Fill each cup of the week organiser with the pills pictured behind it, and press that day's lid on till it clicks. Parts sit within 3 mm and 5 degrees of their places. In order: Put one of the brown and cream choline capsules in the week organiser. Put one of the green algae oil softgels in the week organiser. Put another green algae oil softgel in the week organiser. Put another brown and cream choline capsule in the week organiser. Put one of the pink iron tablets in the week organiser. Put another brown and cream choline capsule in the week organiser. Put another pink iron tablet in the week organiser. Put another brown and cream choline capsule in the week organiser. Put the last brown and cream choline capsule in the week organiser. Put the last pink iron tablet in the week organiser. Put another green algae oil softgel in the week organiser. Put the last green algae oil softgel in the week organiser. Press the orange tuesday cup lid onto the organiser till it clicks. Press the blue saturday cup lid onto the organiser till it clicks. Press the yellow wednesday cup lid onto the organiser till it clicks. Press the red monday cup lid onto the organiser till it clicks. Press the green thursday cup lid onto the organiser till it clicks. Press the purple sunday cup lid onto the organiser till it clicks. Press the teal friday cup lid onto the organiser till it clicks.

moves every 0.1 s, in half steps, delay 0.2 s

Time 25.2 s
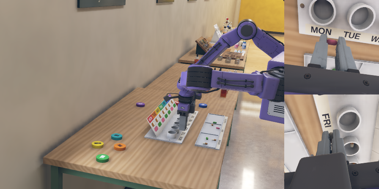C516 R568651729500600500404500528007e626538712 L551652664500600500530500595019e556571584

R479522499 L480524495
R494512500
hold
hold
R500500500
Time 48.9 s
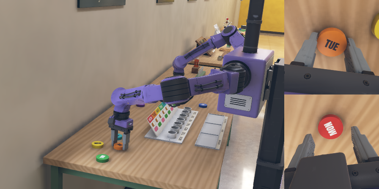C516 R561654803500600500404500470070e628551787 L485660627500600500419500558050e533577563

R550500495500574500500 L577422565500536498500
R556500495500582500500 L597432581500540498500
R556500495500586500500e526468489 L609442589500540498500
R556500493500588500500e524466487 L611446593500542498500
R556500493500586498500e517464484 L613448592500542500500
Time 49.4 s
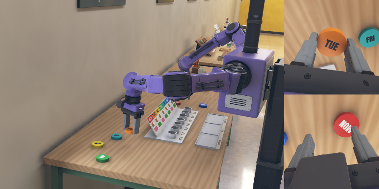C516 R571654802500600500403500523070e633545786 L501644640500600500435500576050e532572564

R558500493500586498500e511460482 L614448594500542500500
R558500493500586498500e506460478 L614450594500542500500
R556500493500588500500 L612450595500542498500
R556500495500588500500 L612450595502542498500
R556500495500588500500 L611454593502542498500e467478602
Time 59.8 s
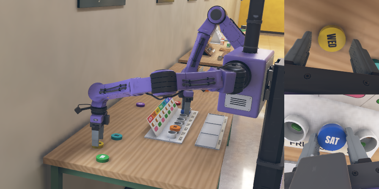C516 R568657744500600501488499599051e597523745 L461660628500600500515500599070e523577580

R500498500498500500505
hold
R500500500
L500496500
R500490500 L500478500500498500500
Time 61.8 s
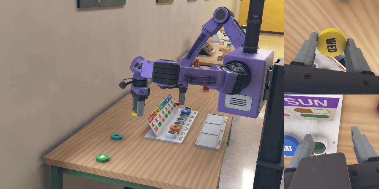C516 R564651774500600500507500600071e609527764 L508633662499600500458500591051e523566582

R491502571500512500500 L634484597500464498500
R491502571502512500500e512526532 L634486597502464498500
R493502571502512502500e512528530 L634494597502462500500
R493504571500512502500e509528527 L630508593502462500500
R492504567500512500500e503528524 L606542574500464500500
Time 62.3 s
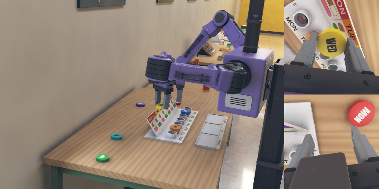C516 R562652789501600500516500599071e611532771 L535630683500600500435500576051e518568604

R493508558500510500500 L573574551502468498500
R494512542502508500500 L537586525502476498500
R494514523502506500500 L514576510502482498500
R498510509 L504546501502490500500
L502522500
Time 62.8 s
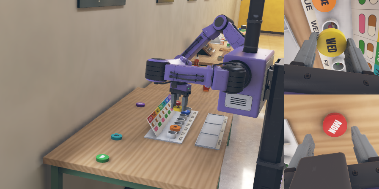C516 R561654802500600500523500597071e611538775 L553641696500600500419500559051e519577620

hold
hold
hold
hold
L500518498
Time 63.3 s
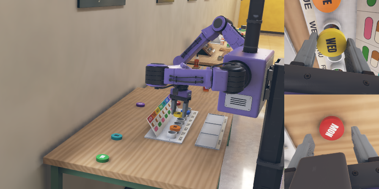C516 R561654803500600500525500597071e611538775 L553645696500600500418500557051e519578620

R500500500 L500538500
L502550500
L500548500
L500538500
L500530500
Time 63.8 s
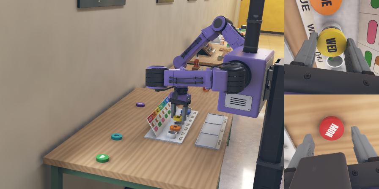C516 R561655803500600500525500597071e611538775 L553652696500600500418500557051e519582620

L500524500
L500522500
L500524500
L500522500
L500522500
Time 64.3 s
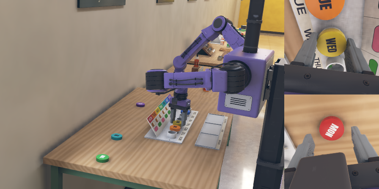C516 R561654802500600500525500597071e611538775 L553657696500600500418500557051e520585621

L500520500
L500510500
L500502500
L500500500
hold
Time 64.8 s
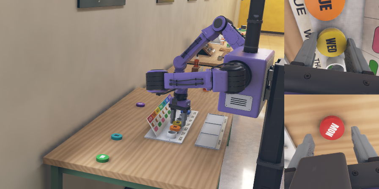C516 R561655802500600500525500597071e611538775 L553657695500600500418500557051e520585620

hold
R500516500
R500532502
R500546502
R500544502
R500532500
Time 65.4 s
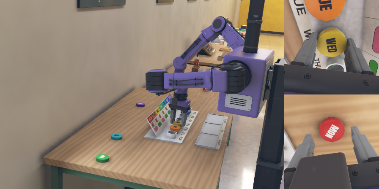C516 R561658803501600500525500597071e609541776 L553657695500600500418500557051e519585620

R500516500500500502467 L500500500500500500510
L500500500500500500505
hold
hold
R500496500 L500496500
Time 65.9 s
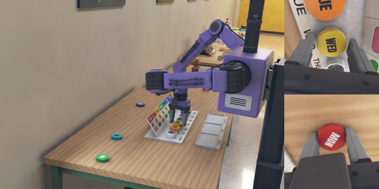C516 R561663803500600500525500597051e608543776 L553657695500600500417500556056e519585620

R500480500500496500500 L500480500
R500458500500488500500 L500458500
R500424498500474500500 L500426500
R501398496500462498500 L500400498500500500515
R498382478500452498500 L491384487
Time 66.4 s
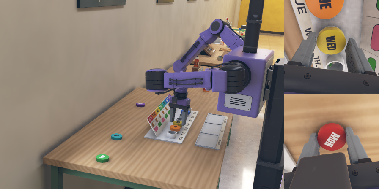C516 R560659803500600500521500598051e611540776 L553653696500600500417500556056e519582620

R495386454500446498500 L478384472
R490416416500444500500e542448474 L455414444
R486452387500442500500 L431452417
R484484365500442498500 L416488400
R481500359500442498500 L411508395
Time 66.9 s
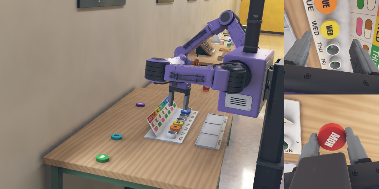C516 R560637794500600500485500599051e620528771 L549632690500600501418500557071e518571609

R483508357498444498500 L410516393
R483512359498444500500 L410520393498500500500
R485512358498444500500e464492470 L412520393
R485512358498444500500 L412520393
R483510357498442500500 L410520393
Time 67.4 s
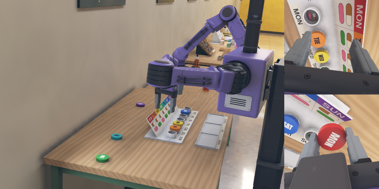C516 R556637764500600500446500584051e614523763 L530633668500600501418500557071e523570582

R483510357498442500500 L408520393
R483510357498442500500 L410520393
R483510359498444500500 L411520395
R483510359498444500500 L411518395
R483510359498444500500e441516446 L411518395
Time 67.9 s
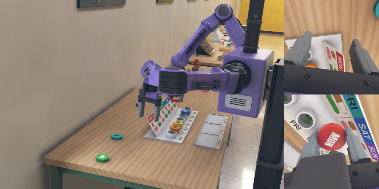C516 R552640734500600500416500554051e603523753 L511637645501600501418500557071e533572563

R483512359498444500500e440522444 L410518393
R481512359498444500500e442526442 L412520393
R481510359498444500500e443530438 L412520393
R481508357498442500500e444534433 L411518395
R483510357498442500500e446538431 L411520395
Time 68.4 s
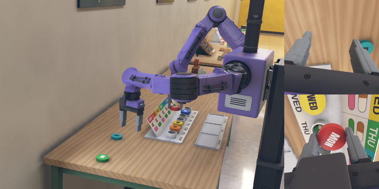C516 R549642704501600500401500515051e591527741 L492641623501600501418500557071e541574555

R483510359498444502500e450542428 L413524396
R483510369498448502500 L424536409
R485508381498452500500 L437546425
R488506405498462500500 L458552453
R491504430500472500500 L479550477
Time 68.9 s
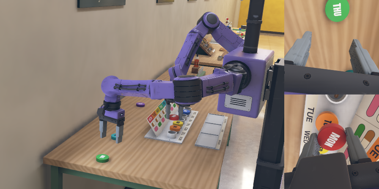C516 R545644675500600500403500474051e580535726 L474647601501600501418500557071e541575554

R494502460 L495534495
hold
R499500496498498502500 L500504502
R500500500
L500500502
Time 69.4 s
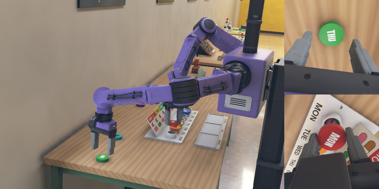C516 R544645663500600500409501459051e578539720 L470654597500600500418500557071e539576556

hold
hold
R500518500e489520506
R500536500e480538510
R500548500e474552515
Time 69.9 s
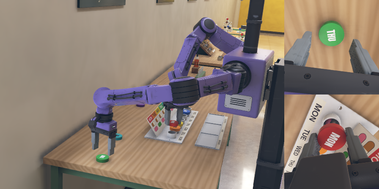C516 R543646663500600500409500458051e578539720 L470655597500600500418500557071e539576556

R500548500500500500500e476550515
R500538500e483540509
R500530500
R502524500
R502522500e493520503
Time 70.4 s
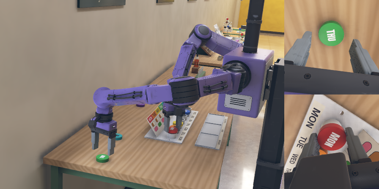C516 R543655663500600500409500459051e573549723 L470655597500600500418500557071e539576556

R502522500e491524508
R500522500e490530510
R500522500
R500520500
R500510500
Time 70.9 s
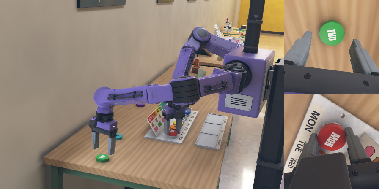C516 R544657663499600500409500459051e572552724 L470654597500600500418500557071e539576556

R500500500
R500498500
hold
hold
L500516498
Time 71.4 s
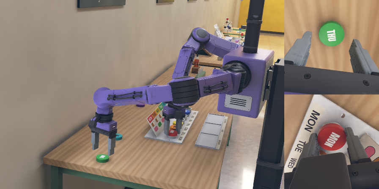C516 R544657663500600500409500459051e572552724 L470655597500600500418500557071e539576556

L499532496
L499546496
L500544498
L500532498
R500498500500500498510 L500516500500500500467
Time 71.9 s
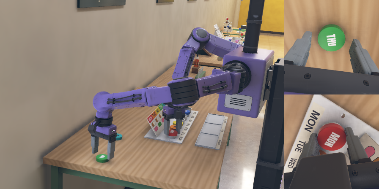C516 R544657663500600500409500459051e572552724 L470661596500600500417500556071e538577557

R500498500500500498505
hold
hold
R500498500 L500496500
R500480500500504500500 L500478500
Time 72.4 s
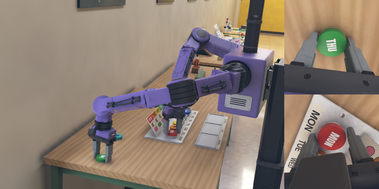C516 R544657663500600500409500459056e572552724 L470663596500600500417500556051e538578557

R500456500500512500500 L503452504
R500420502500526500500 L519424523
R500396510500542500515e532432518 L538410548
R489392541500552500500e540428537 L562418582
R478408577500558500500e543438555 L581438607
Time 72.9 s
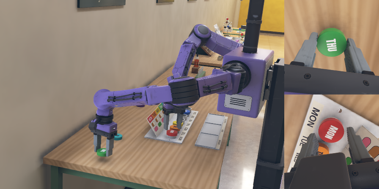C516 R543646663500600500404500471070e575545726 L472652599500600500417500556051e540575555

R464442613500560500500e539454568 L593458625
R458472632500562500500e534472573 L598468630
R456494641500562498500 L600472632e472498526
R456502641500562498500 L600472632e464498537
R454504641502562500500 L600472631e458494547
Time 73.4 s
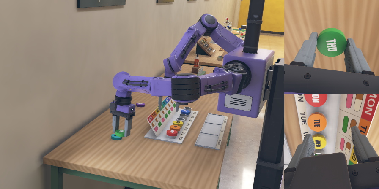C516 R536634685500600499401500514071e583535740 L491642624500600500417500556051e539573556

R454504643502562500500 L600472631
R454506645502562500500 L600472630
R456504645500562500500 L600472632
R456504643502560500500 L600472632
R456504643502560500500 L602472631
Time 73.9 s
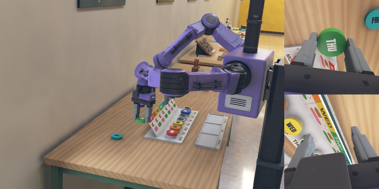C516 R527635715500600499418501557071e588536751 L512636651500600500417500556051e528571570

R454504643502560500500e507524535 L602472631
R454506643500562502500e502530534 L600472632
R456506643500562502500e497534529 L600472632
R456506643502562500500e492540522 L601472633
R456504643502560500500 L600472632
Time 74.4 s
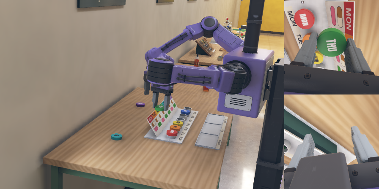C516 R517636745500600499451501587071e590541759 L533630679500600499417500556051e519568597

R456506641502560500500 L600476632
R455518639502562502500 L600496628
R458534630502562502500 L592524619
R468564600500558502500 L567566587
R479584563500552502500 L538596550
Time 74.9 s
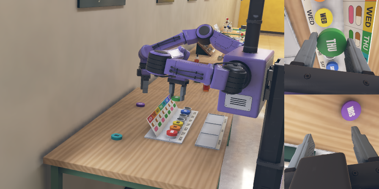C516 R508638775501600500495500600071e585554761 L553627705500600499417500556051e521567628

R489586527502540500500 L514600518
R493570507502530500500 L503582504
R495542497 L502548500
R500520498500508502500 L502524500
hold
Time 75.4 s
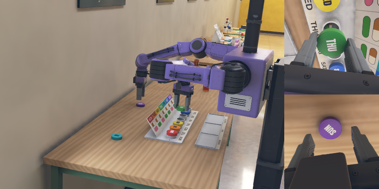C516 R505654784501600500524500597071e580570759 L558644712500600500417500556051e524577636

hold
hold
hold
hold
R500500500 L500518500
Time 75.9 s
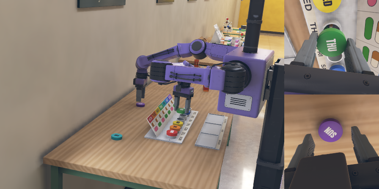C516 R505654784500600500524500597071e580570759 L558645712500600500417500556051e524578636

L500536500
L500548500
L500546500
L500538500
L500530500
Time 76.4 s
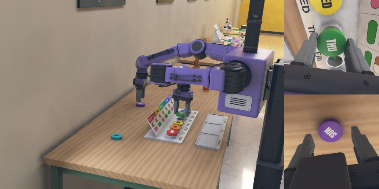C516 R505654784500600500524500597071e580570759 L558652712500600500417500556051e524582637

L500524500
L500522500
L500522500
L500522500
L500522500
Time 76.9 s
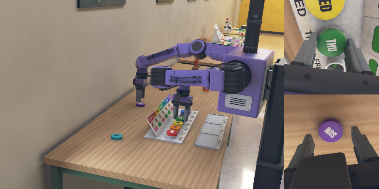C516 R505654784500600500524500597071e580570759 L558657712500600500417500556051e524584637

L500518500
L500510500
L500502500
L500500500
hold
